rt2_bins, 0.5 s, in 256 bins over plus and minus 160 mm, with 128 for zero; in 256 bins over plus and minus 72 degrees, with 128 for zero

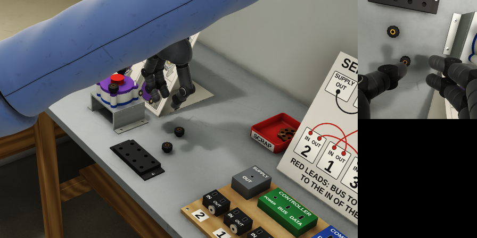R 658 -164 109, -1 1 -100, 1 100 1, 28, tips 0 -26 176, 15 25 178, -15 24 178. Camera -159 -977 832, 60 57 -56, 71 -70 5

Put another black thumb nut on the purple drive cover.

0 142 108 83 128 128 190 208 128 128 128 128 128 128 128 128 128
